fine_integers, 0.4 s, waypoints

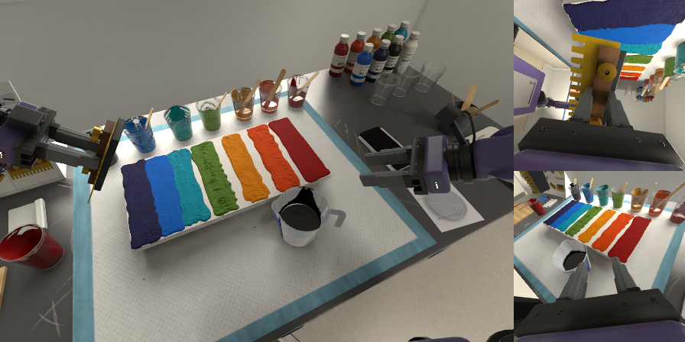R 409 -255 180, 41 71 -57, 87 -50 0, 46. L 450 258 230, 1 -82 -57, 100 1 0, 27. Base. Head -5 52. Camera 125 -6 565, 61 -5 -79, -9 -100 0
40921,-25506,18019,-21115,-12248,-10991,4597,44962,25752,22983,16354,16447,-8536,2696,0,0,0,-873,9085

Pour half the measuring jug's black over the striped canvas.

40816,-25589,18012,-21112,-12241,-11005,4597,44975,25628,23077,16352,16438,-8546,30,0,0,677,-855,9065
